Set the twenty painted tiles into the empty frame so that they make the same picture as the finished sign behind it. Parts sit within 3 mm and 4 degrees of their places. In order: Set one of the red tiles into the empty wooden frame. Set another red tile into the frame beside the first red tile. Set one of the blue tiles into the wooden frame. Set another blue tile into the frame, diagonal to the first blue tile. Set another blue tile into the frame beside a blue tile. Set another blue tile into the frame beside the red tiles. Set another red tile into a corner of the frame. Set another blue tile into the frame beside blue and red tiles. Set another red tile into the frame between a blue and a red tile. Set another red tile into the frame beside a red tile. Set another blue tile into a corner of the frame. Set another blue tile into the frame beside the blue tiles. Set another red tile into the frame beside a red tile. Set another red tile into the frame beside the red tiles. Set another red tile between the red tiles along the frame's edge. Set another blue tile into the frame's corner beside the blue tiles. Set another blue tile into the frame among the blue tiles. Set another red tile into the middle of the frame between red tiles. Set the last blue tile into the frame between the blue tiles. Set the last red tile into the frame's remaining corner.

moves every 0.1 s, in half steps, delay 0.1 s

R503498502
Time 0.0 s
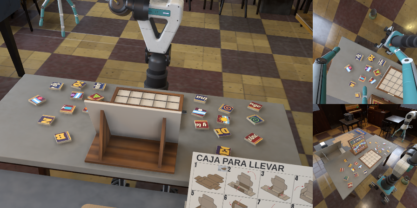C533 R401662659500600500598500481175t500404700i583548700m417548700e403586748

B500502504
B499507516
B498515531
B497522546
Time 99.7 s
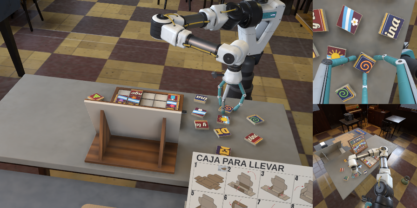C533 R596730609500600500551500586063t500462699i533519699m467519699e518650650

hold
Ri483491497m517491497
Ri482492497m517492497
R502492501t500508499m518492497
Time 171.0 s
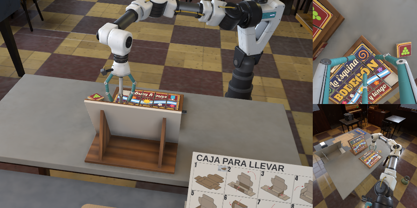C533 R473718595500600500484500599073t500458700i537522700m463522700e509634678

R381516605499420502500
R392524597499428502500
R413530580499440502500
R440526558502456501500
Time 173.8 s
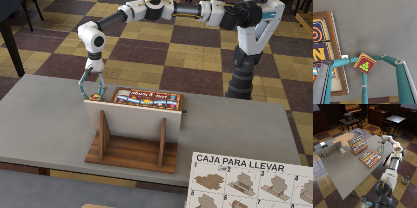C533 R445730619499600500428499569056t500469698i531517699m468517699e507640684

R503494502m518492496
R504478500i482492496e499514486
R506460501501504498500m519493496
R509442505500512500500
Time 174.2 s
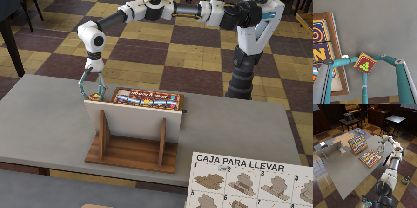C533 R445729618500600500428500569056t500469698i531517699m469517699e507640684

R516438509500526500500
R525442512500546500500
R535454515498568499500i481493495
R540470518498586499500
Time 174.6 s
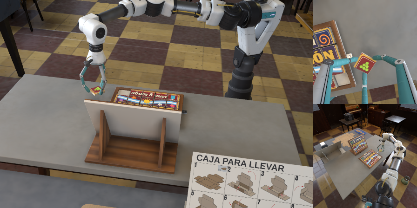C533 R447719620500600500441500581056t500469698i532517699m469517699e507636687

R546484519498596499500
R548492520501600498500
R548496520501602498500e504482525
R548496520501604498500i480493496m520494496e506482526
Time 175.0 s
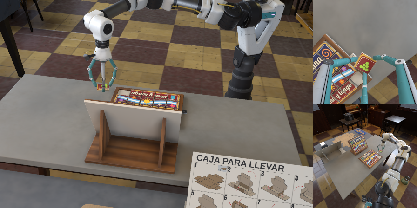C533 R454717622500600500491500600056t500469698i531517699m469517699e508630694

R548498520500604500500e505482524
R548498520500604500500
R548498520500604500500
R548496520500604500500
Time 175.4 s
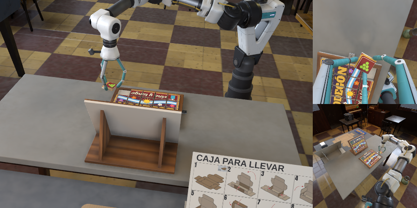C533 R462717625500600500548500588056t500469698i532517699m469518699e509625700

R548498520498604499500
R546500519498604499500t500507499i479494496m520494496e509474512
R547504518499604497500e508478509
R546512519501602498500e509478505
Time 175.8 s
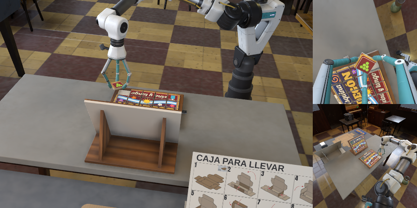C533 R469717629500600500589501546056t500469698i531518699m469518699e512618705

R541518517501590498500e507482499
R535522515500574500500e505488496
R525520509500552500500
R515514506500532500500
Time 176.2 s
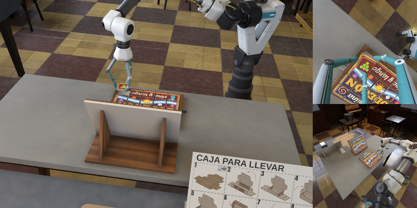C533 R475721631500600500600500498056t500469698i531518699m469518699e514613706

hold
R505500503
R503498502500502500500
Rt500505499i479494496m521494496
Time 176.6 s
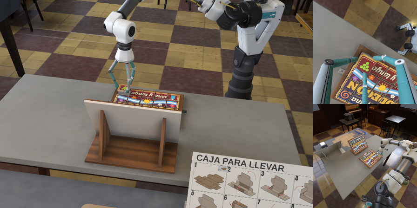C533 R477722632500600500599500488056t500469698i531518699m469518699e514612706

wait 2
Ri479494495m521495496
hold
R500496500
Ri479495496
